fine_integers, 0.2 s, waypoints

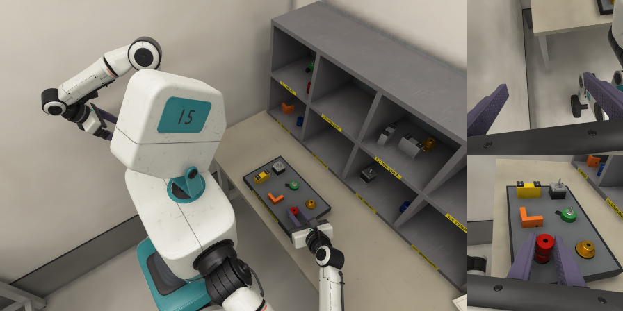R 395 -100 888, 25 83 -50, 96 -29 0, 29. L -2 402 1101, 53 2 -85, 4 -100 0, 128. Camera -10 -433 1847, 29 55 -78, 85 -52 -5
39499,-10017,88761,-18466,-13707,-10621,2871,-176,40182,110115,-30091,-637,-8667,12800

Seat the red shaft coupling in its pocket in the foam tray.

39458,-9992,88231,-18469,-13707,-10629,44,-193,40181,110115,-30092,-616,-8672,12800
